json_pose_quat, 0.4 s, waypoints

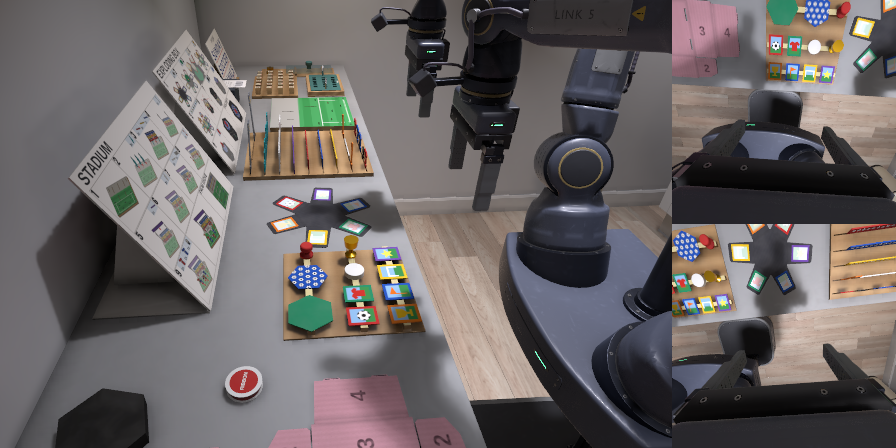R 312 -373 254, 0 0 -100, 0 -100 0, 110. L 304 -61 245, 0 0 -100, 0 -100 0, 110. Base. Camera 537 510 567, -6 -82 -57, -100 7 1
{"right": {"position": [0.312, -0.373, 0.254], "rotation": [0.002, -1.000, 0.000, 0.001], "gripper": 0.110}, "left": {"position": [0.304, -0.061, 0.245], "rotation": [0.002, -1.000, 0.000, 0.001], "gripper": 0.110}, "base": [0.000, 0.000, 0.000]}

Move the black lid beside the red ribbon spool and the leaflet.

{"right": {"position": [0.311, -0.372, 0.254], "rotation": [0.001, -1.000, 0.000, 0.000]}, "left": {"position": [0.304, -0.060, 0.246], "rotation": [0.000, -1.000, 0.000, 0.000]}, "base": [0.037, -0.079, 0.000]}
